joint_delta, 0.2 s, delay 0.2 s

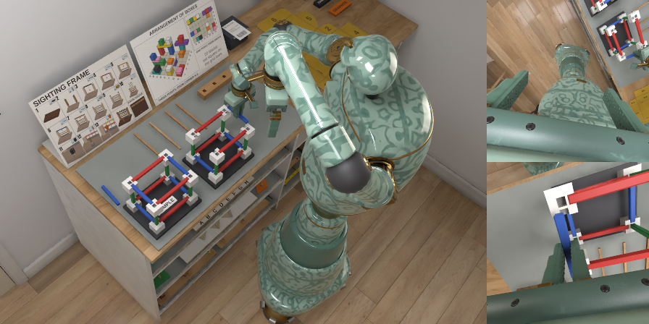R joints 50 54 -58 124 112 -124 -29, 356 -244 224, 0 0 -100, 74 68 0, 11. L joints 150 25 -101 84 -93 141 -172, 326 123 674, 0 0 -100, 0 -100 0, 110. Torso joints 496. Base. Camera 508 889 1612, -10 -55 -83, -100 5 9

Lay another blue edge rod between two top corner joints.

R498485497489487497483489 B500500500
